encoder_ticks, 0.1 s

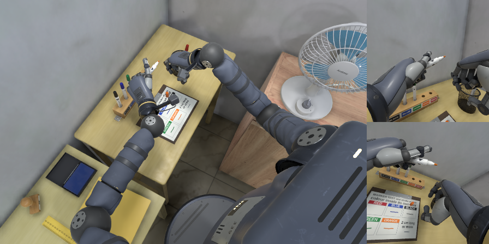R joints 27 30 -8 112 31 -90 21, 567 -269 149, 6 11 -99, 100 0 6, 14, tips 17 26 107, 17 67 108, 6 43 74, -10 41 66, -21 39 60. L joints 59 6 -82 83 -23 -46 124, 623 -191 172, 46 -70 -55, -83 -12 -55, 0, tips 63 -97 79, 23 -44 57, 5 -48 63, -12 -45 55, -29 -45 52. Torso joints 642. Base. Camera 192 112 869, 28 -34 -90, -72 -70 4
2354,2391,1956,3320,2403,1023,2290,14,17,26,107,17,67,108,6,43,74,-10,41,66,-21,39,60,2717,2113,1111,2988,1784,1529,3458,0,63,-97,79,23,-44,57,5,-48,63,-12,-45,55,-29,-45,52,642,0,0,2048

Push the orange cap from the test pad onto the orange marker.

2316,2357,1940,3255,2375,1127,2278,14,17,26,107,17,67,108,6,44,73,-10,41,65,-21,39,59,2717,2113,1111,2987,1783,1529,3458,0,64,-96,80,23,-45,56,5,-50,60,-12,-46,53,-29,-45,51,642,0,0,2048
